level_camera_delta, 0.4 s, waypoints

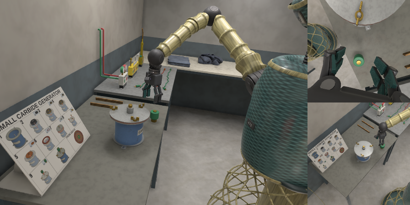R 35 482 1126, 0 100 0, -69 0 73, 79. Camera 660, 4 41 91, 100 -10 0

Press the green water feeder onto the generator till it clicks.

R529572551501500500499
